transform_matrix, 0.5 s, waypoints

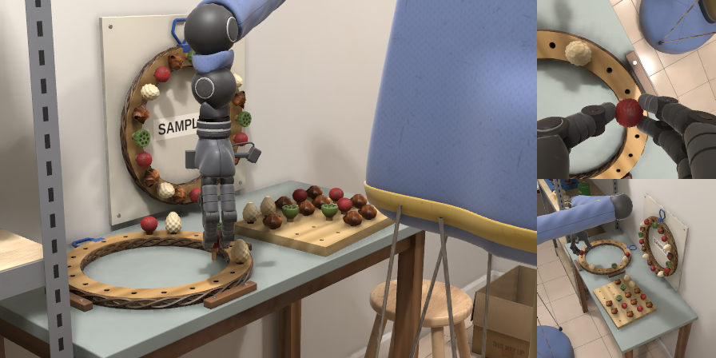R 515 116 111, -2 3 -100, -84 54 3, 24, tips 0 -23 176, 15 23 178, -15 24 178. Base. Camera -430 1027 546, 65 -72 -25, -74 -67 0
matrix: -0.541 -0.841 -0.016 0.515 -0.841 0.540 0.035 0.116 -0.021 0.032 -0.999 0.111; gripper: 0.024; thumb: 0.000 -0.023 0.176; index: 0.015 0.023 0.178; middle: -0.015 0.024 0.178
base: 0.000 0.000 0.000

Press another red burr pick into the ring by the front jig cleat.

matrix: -0.541 -0.841 -0.016 0.515 -0.841 0.540 0.043 0.118 -0.028 0.036 -0.999 0.098; gripper: 0.009; thumb: 0.000 -0.009 0.170; index: 0.015 0.010 0.174; middle: -0.015 0.012 0.174
